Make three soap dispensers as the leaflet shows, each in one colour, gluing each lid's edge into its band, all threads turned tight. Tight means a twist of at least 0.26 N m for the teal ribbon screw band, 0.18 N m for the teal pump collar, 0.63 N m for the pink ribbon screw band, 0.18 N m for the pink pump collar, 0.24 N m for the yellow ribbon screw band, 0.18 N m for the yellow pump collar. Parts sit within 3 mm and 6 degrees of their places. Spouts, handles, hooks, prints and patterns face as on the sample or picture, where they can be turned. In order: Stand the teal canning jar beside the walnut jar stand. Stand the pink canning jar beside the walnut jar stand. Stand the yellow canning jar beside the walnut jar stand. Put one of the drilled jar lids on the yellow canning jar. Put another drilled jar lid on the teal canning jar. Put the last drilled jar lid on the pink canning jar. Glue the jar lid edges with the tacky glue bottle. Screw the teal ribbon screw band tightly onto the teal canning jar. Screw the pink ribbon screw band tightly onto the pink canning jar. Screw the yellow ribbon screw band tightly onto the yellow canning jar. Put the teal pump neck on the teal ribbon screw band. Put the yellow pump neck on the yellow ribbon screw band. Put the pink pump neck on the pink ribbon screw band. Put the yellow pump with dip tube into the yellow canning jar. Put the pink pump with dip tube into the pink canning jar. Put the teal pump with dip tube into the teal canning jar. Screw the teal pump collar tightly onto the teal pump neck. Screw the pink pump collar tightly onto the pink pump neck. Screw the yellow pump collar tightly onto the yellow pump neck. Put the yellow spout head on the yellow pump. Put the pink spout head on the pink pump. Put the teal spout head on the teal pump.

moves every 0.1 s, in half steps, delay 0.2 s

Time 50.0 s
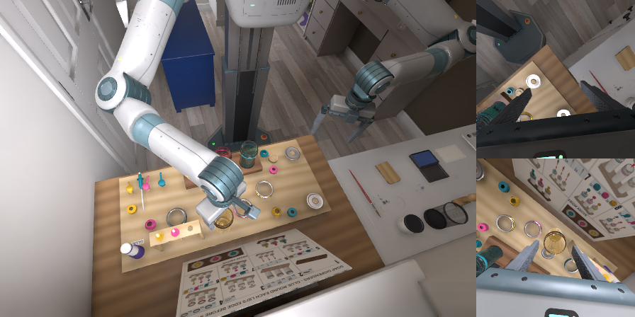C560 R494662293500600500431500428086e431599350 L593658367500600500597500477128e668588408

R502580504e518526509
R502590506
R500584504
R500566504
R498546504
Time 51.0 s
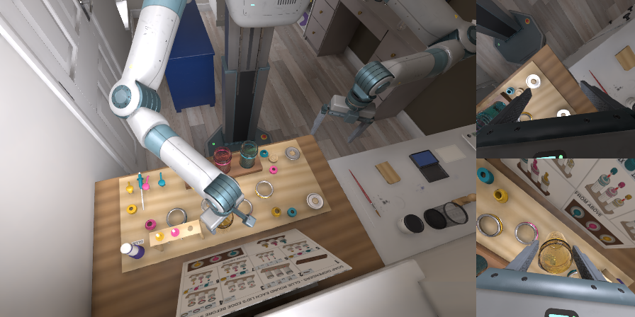C560 R494683293500600500431500428086e434606353 L593658367500600500597500477128e668588408

R500498502500500500460
R500498502500500500460
R500498502500500500460
R500498502500500500490
R500498502500500500490
R500498502500500500490
R500490502
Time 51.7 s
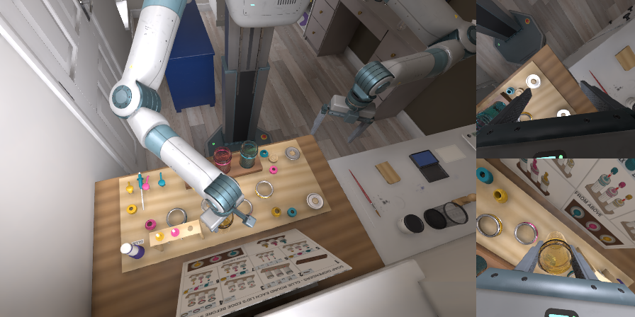C560 R494684293500600500431500428065e434606353 L593658367500600500597500477128e668588408

R500480504
R494464512
R485450526
R469448551
R454458579
R441472604
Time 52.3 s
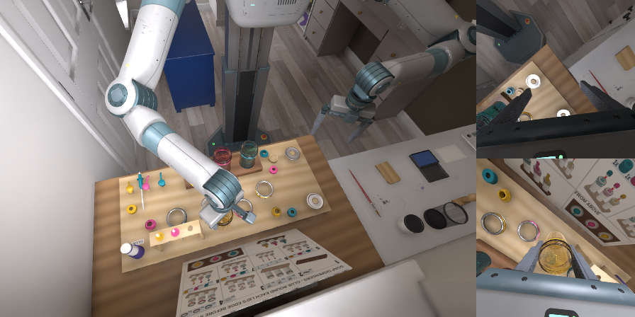C560 R493678295500600500431500428065e432605353 L593659367500600500597500477128e668588408

R433480618
R431482622
R431484622e400486563
R431486622e404480563
R431486624
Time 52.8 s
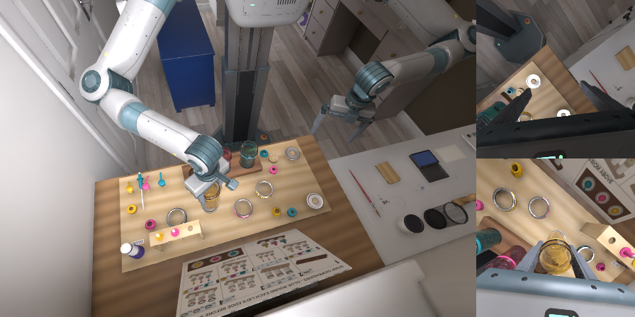C560 R482673315500600499431499428065e414605363 L593658367500600500597500477128e668588408

R435486618
R443488604
R456498579
R471510551
R485516528
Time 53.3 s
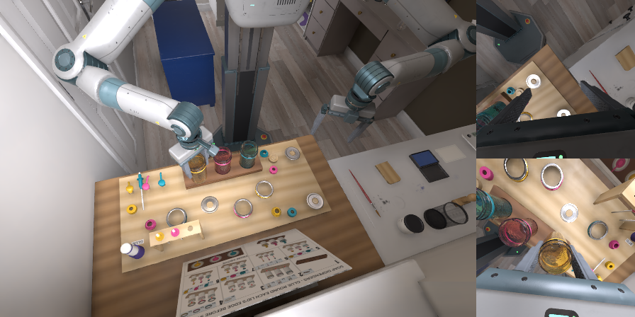C560 R469671337500600499431499428065e395600376 L593658367500600500597500477128e668588408

R494512512
hold
hold
hold
hold
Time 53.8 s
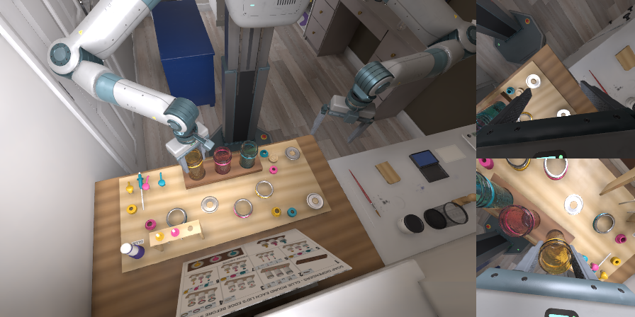C560 R466673342500600500431500428065e391599381 L593659367500600500597500477128e668588407

R502500502
R504506500
R506514500
R504522500
R502528500
R500530502
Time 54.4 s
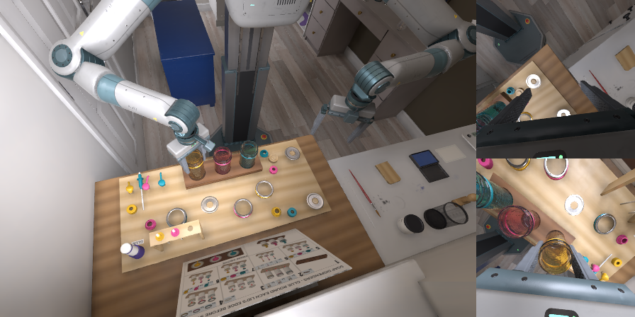C560 R467675342500600500431500428065e391600381 L593658367500600500597500477128e668588407

R500530502
R500526502
R500518502
hold
hold
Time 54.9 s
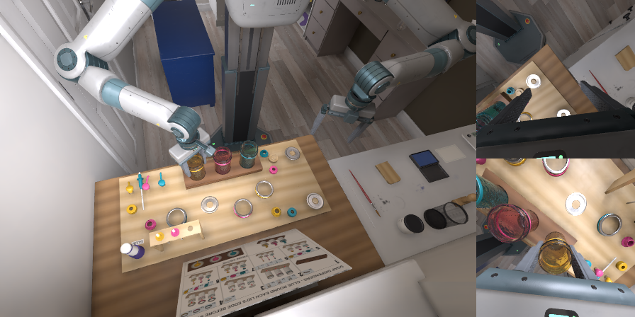C560 R467681342500600500431500428065e392602382 L593658367500600500597500477128e668588407

hold
hold
R500502502500500500520
hold
hold
hold
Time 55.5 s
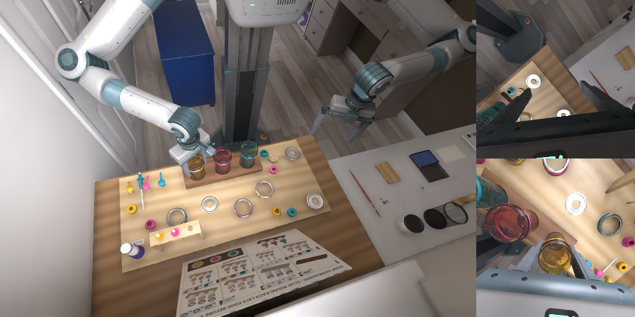C560 R467682342500600500431500428067e393603382 L593659367500600500597500477128e668588407

R500490502
R500478502
R500452502
R502422502
R504404500500502500500
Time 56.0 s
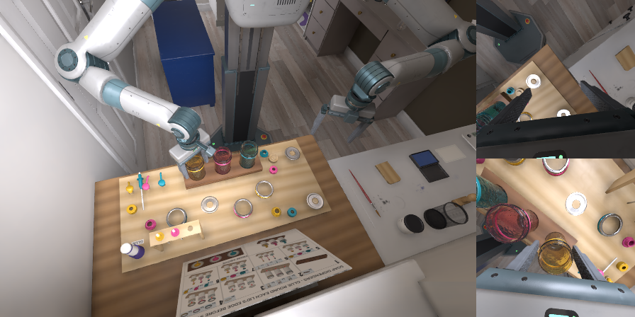C560 R467681342500600500431500428085e392603382 L593658367500600500597500477128e668588407

R508402500500504500500
R510416498502508500500
R516434494502510500500
R520464483502514500500
R523502465500516500500
